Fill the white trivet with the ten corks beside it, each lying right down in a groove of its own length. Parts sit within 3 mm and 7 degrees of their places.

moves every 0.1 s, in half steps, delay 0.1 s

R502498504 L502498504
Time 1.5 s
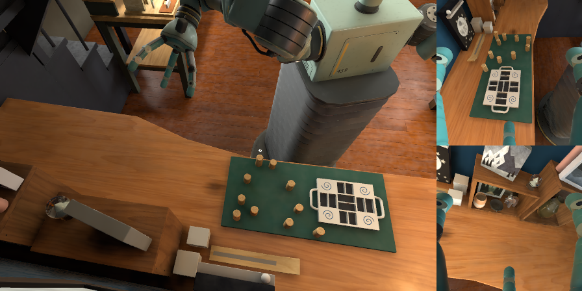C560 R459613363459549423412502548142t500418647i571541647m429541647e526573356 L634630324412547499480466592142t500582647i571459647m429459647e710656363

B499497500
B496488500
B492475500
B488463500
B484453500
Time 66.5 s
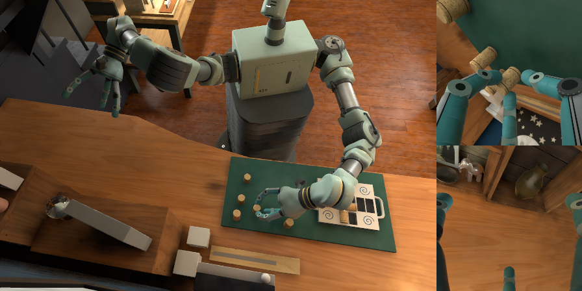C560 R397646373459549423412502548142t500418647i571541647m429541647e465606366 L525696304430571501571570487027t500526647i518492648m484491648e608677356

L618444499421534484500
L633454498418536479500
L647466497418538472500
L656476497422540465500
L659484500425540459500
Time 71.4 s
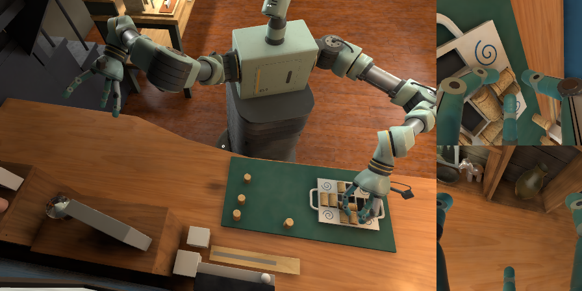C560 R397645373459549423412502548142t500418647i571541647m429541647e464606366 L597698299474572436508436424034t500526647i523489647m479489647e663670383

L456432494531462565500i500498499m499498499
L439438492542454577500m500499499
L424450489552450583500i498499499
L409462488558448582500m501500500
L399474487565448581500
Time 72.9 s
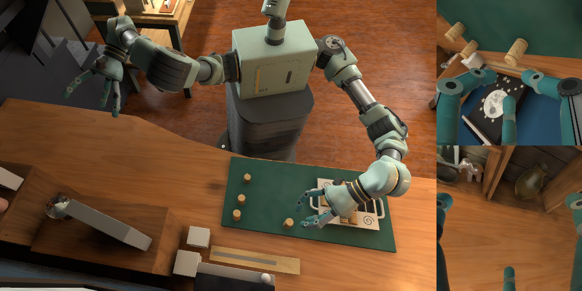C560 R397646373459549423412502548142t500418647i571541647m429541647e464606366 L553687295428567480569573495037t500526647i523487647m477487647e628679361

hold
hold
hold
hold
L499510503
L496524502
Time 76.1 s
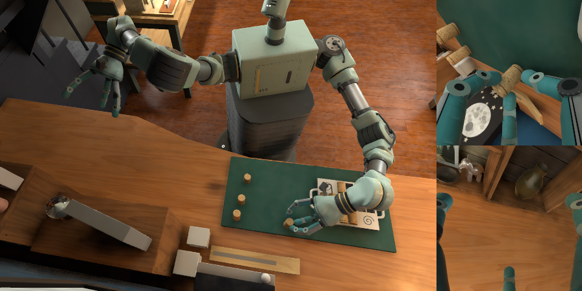C560 R397646373459549423412502548142t500418647i571541647m429541647e464606366 L548701294426565485564576513027t500526647i518490648m483491648e624687361

L525452509468514488500
L543438515445524478500
L568436524423534463500
L590442531410544451500
L609454536406550440500
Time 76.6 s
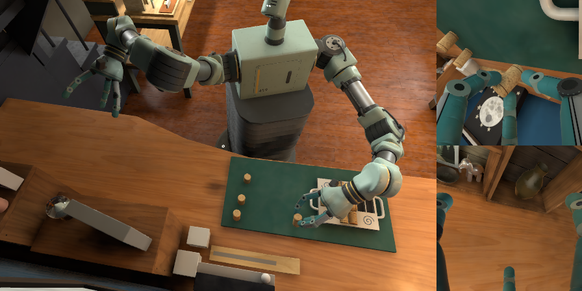C560 R397646373459549423412502548142t500418647i571541647m429541647e464605366 L555692296432569474573566484027t500526647i518490648m483491648e630683362

L622464540408554432500
L630476545416558425500
L635484547424560419500
L634494550434562413500
L631500547442562411500
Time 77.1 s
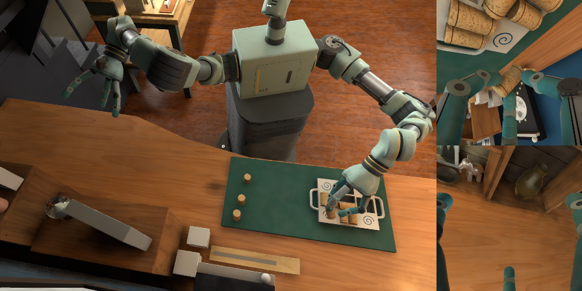C560 R397646373459549423412502548142t500418647i571541647m429541647e464606366 L579687303453575453574505433027t500526647i518490648m483491647e651673373

L621508546452564408500
L607514542460566406500
L587518534471568404500
L566522530480566409500
L543520520487556423500
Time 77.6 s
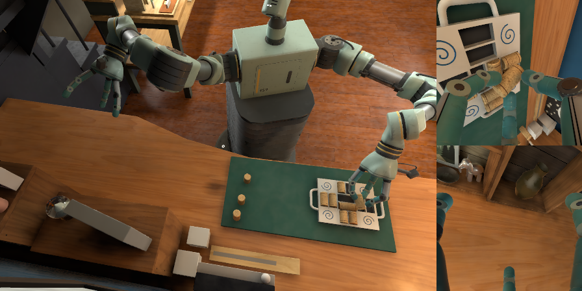C560 R397645373459549423412502548142t500418647i571541647m429541647e464606366 L601689310478580444525449417027t500526647i518490648m483491647e665663386

L526518513493542442500
L511510508496526463500
hold
hold
L499498503501502497500
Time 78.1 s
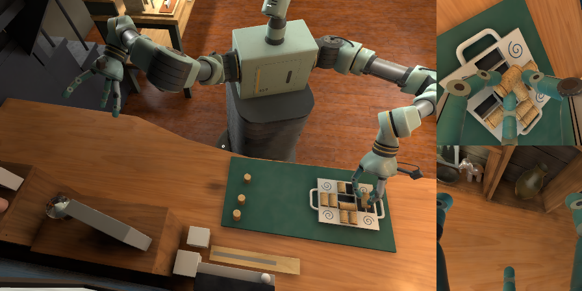C560 R397645373459549423412502548142t500418647i571541647m429541647e464606365 L606692312492583444488444418027t500526647i518490648m483491647e665656387

hold
hold
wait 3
L502510499
L503522496501500502500
L503530496
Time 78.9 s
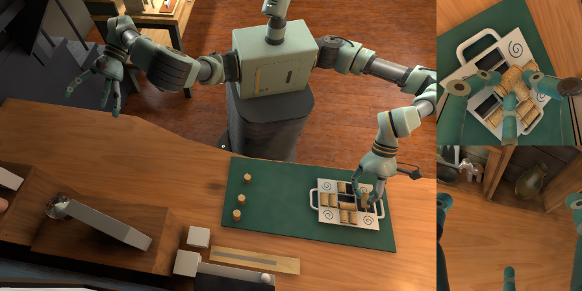C560 R397645373459549423412502548142t500418647i571541647m429541647e464606366 L605693312492583445487444418027t500526647i518490648m483491647e665656387

L501530497
L502524499
L500516500
L499510498
L499506498497500499500
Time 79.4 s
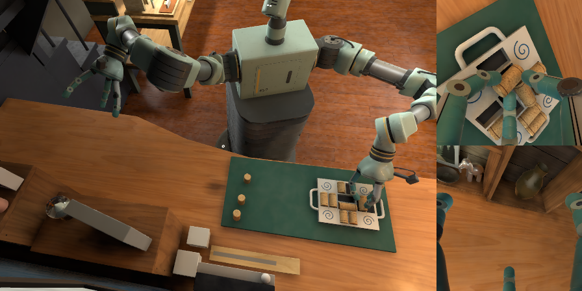C560 R397645373459549423412502548142t500418647i571541647m429541647e464606366 L606698311492583445487445418027t500526647i518490648m483491647e665659387

L500508500489500501500
L501510506481500503500
L501510506481500503500
hold
L501502502
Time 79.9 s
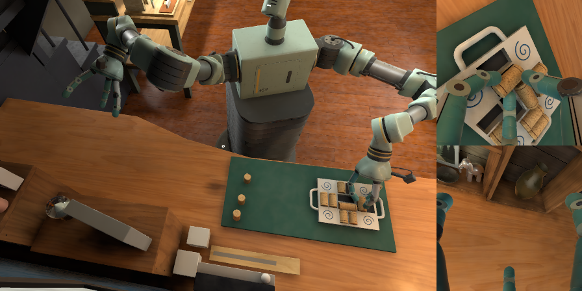C560 R397645373459549423412502548142t500418647i571541647m429541647e464606366 L605700311491579440488439422027t500526647i518490648m483491647e667662388

Li493501498
Lm509501497
hold
Li495500498m506501498
Li498500499m502500499
Lt500501500i501500500m499500500
L500498500t500503500i502499500m498499500
Lt500504500i503498500m497498500
Lt500502500
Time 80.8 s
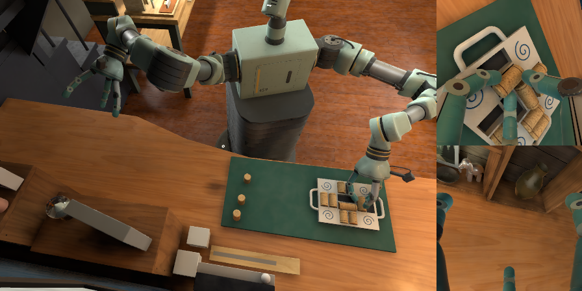C560 R397645373459549423412502548142t500418647i571541647m429541647e464606365 L606700311491578438488437423029t500527647i519491647m482491647e668663389

L500494500t500498500i502498500m497497500
L498486501499502498500
L494474501497508495500
L480458502495528482500i503498500m496497500
L464448501490552469500i502498500m498498500
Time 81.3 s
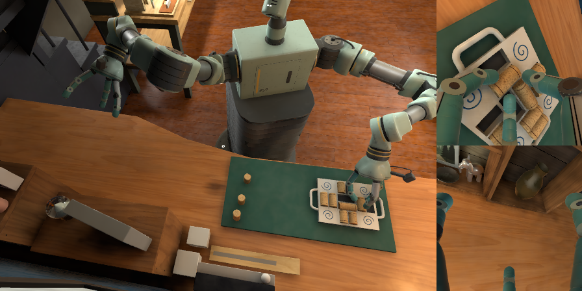C560 R397645373459549423412502548142t500418647i571541647m429541647e464606366 L605699311491578438487437423034t500527647i522489647m479489647e667662389

L441444500486576453500
L422444499481592444500i500499499
L402450501478600439500i499500499
L391454500474604436500
L376460499472604436500
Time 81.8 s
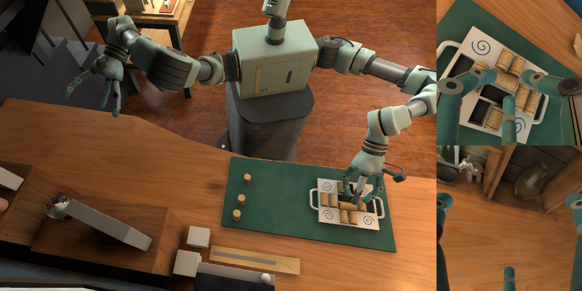C560 R397645373459549423412502548142t500418647i571541647m429541647e464606366 L594690310483576437439442446037t500527647i523487647m477487647e663654385

L368466499469604435500
L358472498467604436500
L353476498465604435500
L350482497461604437500
L349486496459602438500
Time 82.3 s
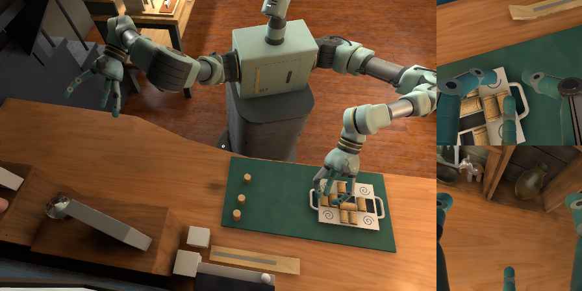C560 R397646373459549423412502548142t500418647i571541647m429541647e464606366 L569684310472573438404474512037t500527647i523487646m477487647e649644375

L349492496457602439500
L353494494454600441500
L357498494452600442500
L366500493448600442500
L375504493446600443500
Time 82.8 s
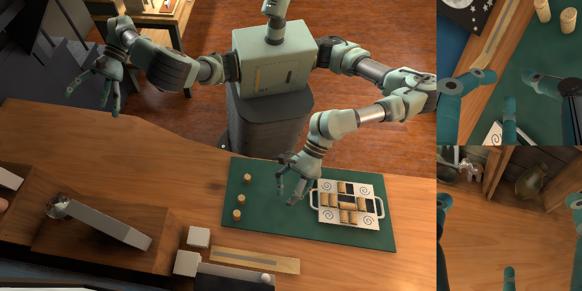C560 R397646373459549423412502548142t500418647i571541647m429541647e464606366 L540682308460570441433521571037t500527647i523487646m477487647e630637366

L386506492444600444500
L399508491443598447500
L415510490442596448500
L431512490438594449500
L449514489438590454500
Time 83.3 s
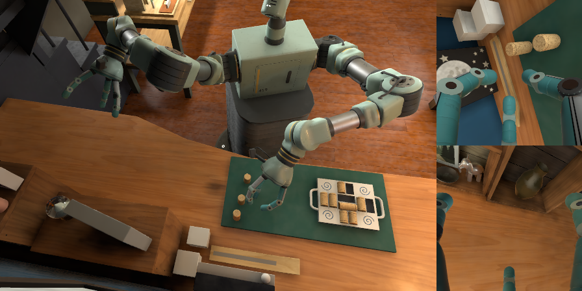C560 R397646373459549423412502548142t500418647i571541647m429541647e464606366 L517684306448567447501563578037t500527647i523487646m477487647e613634362

L467512490448576463500
L483510493460558472500
L495506498474536482500
hold
hold
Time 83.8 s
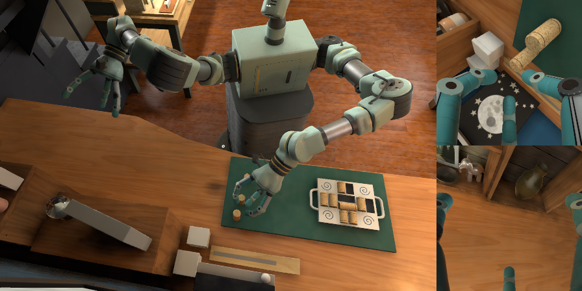C560 R397646373459549423412502548142t500418647i571541647m429541647e465605366 L510687304440564452548576543037t500527647i523487646m477487647e609635361

hold
hold
hold
L498510501
L494524501
L487548498
